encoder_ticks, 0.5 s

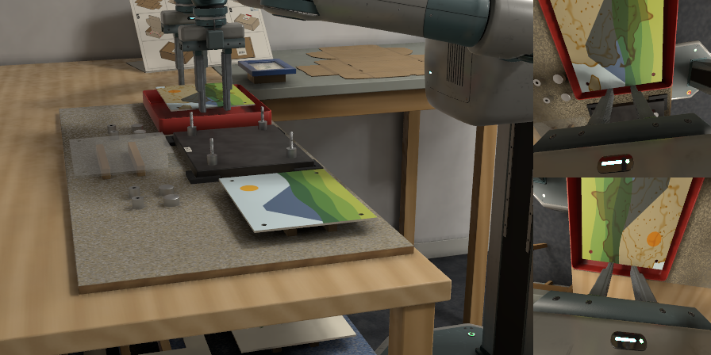R joints 110 65 -105 102 -82 91 -54, 564 -449 67, 0 -1 -100, 100 0 0, 40. L joints 101 -9 -94 73 102 -89 -8, 563 -186 66, -1 3 -100, -100 0 1, 40. Torso joints 580. Base. Camera 882 1459 452, -24 -92 -31, -97 26 -1
3299,2790,849,3213,1114,3089,1433,40,3198,1943,981,2882,3209,1032,1958,40,580,0,0,2048

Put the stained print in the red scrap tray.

3295,2793,850,3211,1120,3083,1428,40,3194,1940,983,2881,3204,1046,1961,40,580,0,0,2048
